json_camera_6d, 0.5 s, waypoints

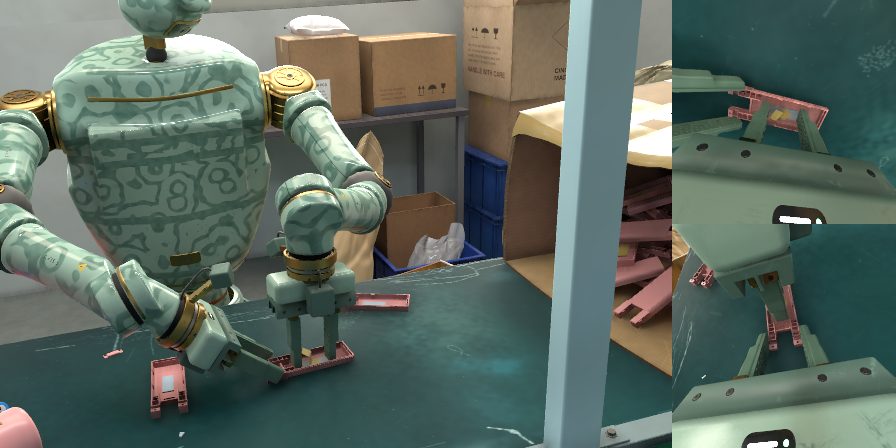R -92 187 878, 75 47 47, 37 29 -88, 43. L -31 179 901, 2 95 31, 93 -13 35, 39. Camera 481, -5 -94 -33
{"right": {"position": [-0.092, 0.187, 0.878], "rotation": [0.554, -0.831, -0.043, 0.367, 0.290, -0.884], "gripper": 0.043}, "left": {"position": [-0.031, 0.179, 0.901], "rotation": [-0.377, -0.281, 0.882, 0.926, -0.133, 0.354], "gripper": 0.039}}

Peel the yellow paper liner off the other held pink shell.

{"right": {"position": [-0.091, 0.188, 0.878], "rotation": [0.554, -0.831, -0.044, 0.367, 0.291, -0.884], "gripper": 0.033}, "left": {"position": [-0.027, 0.180, 0.902], "rotation": [-0.375, -0.282, 0.883, 0.927, -0.094, 0.363], "gripper": 0.033}}
